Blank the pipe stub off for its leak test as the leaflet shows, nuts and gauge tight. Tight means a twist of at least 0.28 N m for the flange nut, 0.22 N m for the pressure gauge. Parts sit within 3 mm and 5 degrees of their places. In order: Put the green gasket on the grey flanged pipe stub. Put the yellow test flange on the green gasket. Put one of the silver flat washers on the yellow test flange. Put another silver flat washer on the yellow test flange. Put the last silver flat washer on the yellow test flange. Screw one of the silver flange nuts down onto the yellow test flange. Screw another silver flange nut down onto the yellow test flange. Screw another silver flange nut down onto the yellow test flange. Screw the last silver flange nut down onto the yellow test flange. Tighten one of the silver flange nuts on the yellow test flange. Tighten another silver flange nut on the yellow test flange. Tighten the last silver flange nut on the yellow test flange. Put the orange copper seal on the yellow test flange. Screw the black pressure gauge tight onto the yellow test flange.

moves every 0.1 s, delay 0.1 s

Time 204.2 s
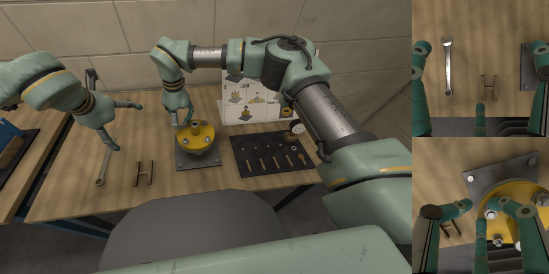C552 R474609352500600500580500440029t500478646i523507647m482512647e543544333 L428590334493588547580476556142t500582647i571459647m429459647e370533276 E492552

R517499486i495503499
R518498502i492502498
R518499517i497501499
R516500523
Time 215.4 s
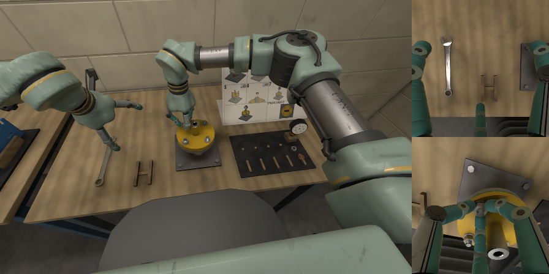C552 R477610351500600500600500492016t500482646i514508648m487507648e545541333 L428590334493588547580477556142t500582647i571459647m429459647e370533276 E492552

Rt500521489i475486482m525486481
Rm525486481
Rt500520489i475486482
Ri475485481m526485480
Rt500521488i474485481
Ri474485480m527485479
Rt500522487i473484479
Rm528484478
Rt500523486i472484478m529484477
R501498499501502500500
R501499499501505500500t500524486i471483477m530484476
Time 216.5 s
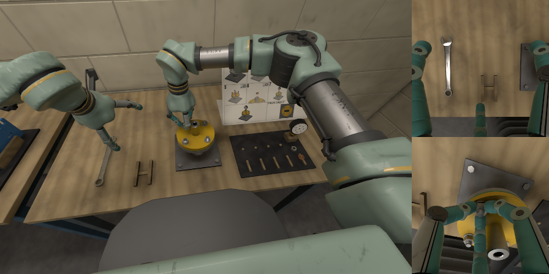C552 R477610351500600499600500492012t500486646i513508646m488507647e545541333 L428590334493588547580477556142t500582647i571459647m429459647e370533275 E492552

R501499499500510500500t500524485m530483475
R502499499500513500500i470483476
R501499499500516500500t500525485i469483475m530482474
R501499499500516500500t500525484i468484474m530481474
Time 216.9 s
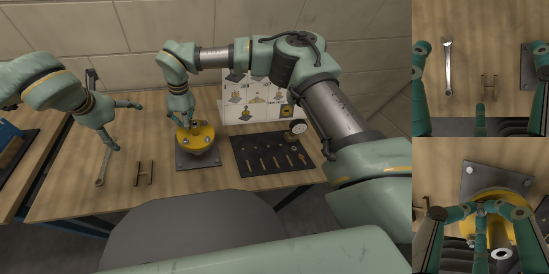C552 R477610351500600500598500479012t500486646i514506646m489508646e545542333 L428590334493588547580477556142t500582647i571459647m429459647e370533276 E492552

R501499499500516500500t500526483i467484473m530480473
R501499499500516500500
R501499498500515500500t500525484i466485474
R501499498500513500500
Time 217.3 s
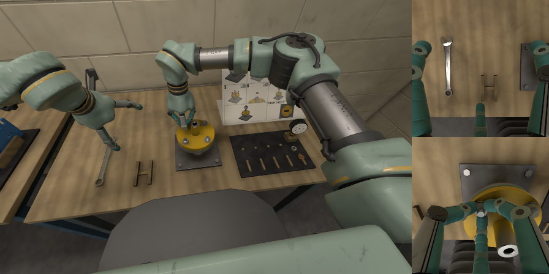C552 R477610351500600500592500460012t500486645i514506646m490509646e545543333 L428590334493588547580477556142t500582647i571459647m429459647e370533276 E492552

R502499499500511500500i465486474m528478474
R502499499500509500500
R502499499500508500500
R501499499500507500500i465488474
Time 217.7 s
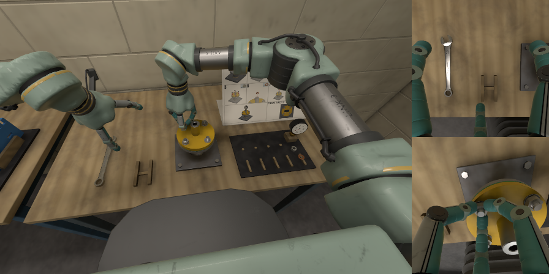C552 R477610351500600500585500448012t500486645i515506646m491509646e545543333 L428590334493588547580477556142t500582647i571459647m429459647e370533276 E492552

R501499499500507500500
R501499499500507500500
R502499499500506500500i464488474m527477475
R502499499500506500500
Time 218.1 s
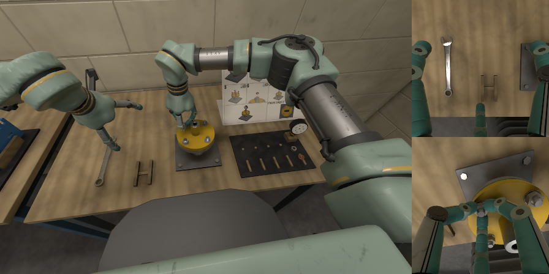C552 R477610351500600500581500441012t500486645i515506646m491509646e544543333 L428590334493588547580477556142t500582647i571459647m429459647e370533276 E492552

R502499499500507500500
R502499499500507500500t501525484i463489474m526476475
R502499499500506500500
R502499498500504501500t501526484i463490473
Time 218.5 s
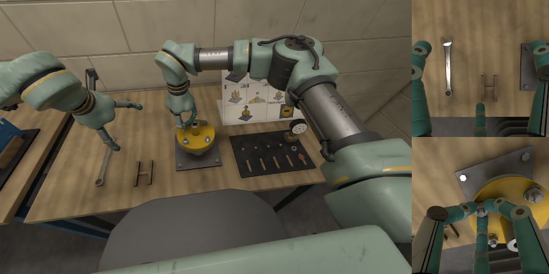C552 R477610351500600500577500436012t500486645i515506646m491509646e545543333 L428590334493588547580477556142t500582647i571459647m429459647e370533276 E492552

R502499498500503501500
R502499498500503500500
R501499498500503500500t501526484i462491473m525475475
R501499498500503500500
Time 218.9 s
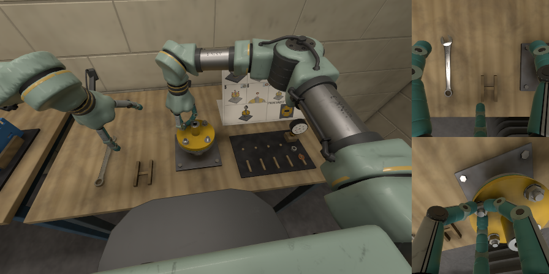C552 R477610351500600500574500433012t500486645i515506646m491509646e545544333 L428590334493588547580477556142t500582647i571459647m429459647e370533275 E492552

R502499498500503500500t501526484i462492473m525474475
R502499499500503500500t501526484
R502499499499503500500t501526484
R502499498499503500500t501526483i461493472
